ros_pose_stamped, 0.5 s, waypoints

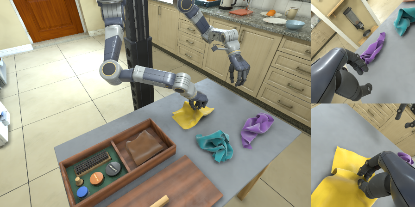R 488 -3 49, 0 1 -100, 2 100 1, 0, tips 16 45 121, 24 57 125, 6 56 124, -10 43 56, -22 42 51. L 525 225 143, 17 -5 -98, -95 26 -17, 26, tips 15 -26 124, 23 -67 125, 6 -67 125, -10 -40 66, -22 -39 59. Base. Camera 954 -519 654, -65 39 -65, 53 85 -3
right_pose: {position: {x: 0.4883, y: -0.0032, z: 0.0487}, orientation: {x: 0.011, y: 1.000, z: 0.006, w: 0.000}}
right_gripper: {position: 0.0000}
right_thumb: {thumb_x: 0.0155, thumb_y: 0.0449, thumb_z: 0.1212}
right_index: {index_x: 0.0239, index_y: 0.0573, index_z: 0.1250}
right_middle: {middle_x: 0.0059, middle_y: 0.0563, middle_z: 0.1243}
right_ring: {ring_x: -0.0096, ring_y: 0.0427, ring_z: 0.0560}
right_little: {little_x: -0.0218, little_y: 0.0417, little_z: 0.0510}
left_pose: {position: {x: 0.5253, y: 0.2246, z: 0.1427}, orientation: {x: -0.606, y: 0.791, z: -0.070, w: 0.052}}
left_gripper: {position: 0.0261}
left_thumb: {thumb_x: 0.0151, thumb_y: -0.0261, thumb_z: 0.1242}
left_index: {index_x: 0.0234, index_y: -0.0670, index_z: 0.1250}
left_middle: {middle_x: 0.0062, middle_y: -0.0674, middle_z: 0.1251}
left_ring: {ring_x: -0.0098, ring_y: -0.0400, ring_z: 0.0658}
left_little: {little_x: -0.0217, little_y: -0.0394, little_z: 0.0593}
base: {forward: 0.0000, left: 0.0000, turn_left: 0.000}

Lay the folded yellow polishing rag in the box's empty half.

right_pose: {position: {x: 0.4883, y: -0.0032, z: 0.1087}, orientation: {x: 0.011, y: 1.000, z: 0.009, w: -0.002}}
right_thumb: {thumb_x: 0.0166, thumb_y: 0.0557, thumb_z: 0.1173}
right_index: {index_x: 0.0218, index_y: 0.0477, index_z: 0.1221}
right_middle: {middle_x: 0.0060, middle_y: 0.0482, middle_z: 0.1213}
right_ring: {ring_x: -0.0097, ring_y: 0.0429, ring_z: 0.0559}
right_little: {little_x: -0.0215, little_y: 0.0417, little_z: 0.0509}
left_pose: {position: {x: 0.5255, y: 0.2245, z: 0.1423}, orientation: {x: -0.606, y: 0.791, z: -0.070, w: 0.052}}
left_gripper: {position: 0.0264}
left_thumb: {thumb_x: 0.0150, thumb_y: -0.0262, thumb_z: 0.1242}
left_index: {index_x: 0.0234, index_y: -0.0669, index_z: 0.1250}
left_middle: {middle_x: 0.0063, middle_y: -0.0680, middle_z: 0.1251}
left_ring: {ring_x: -0.0098, ring_y: -0.0399, ring_z: 0.0658}
left_little: {little_x: -0.0213, little_y: -0.0396, little_z: 0.0588}
base: {forward: 0.0001, left: 0.0002, turn_left: 0.000}
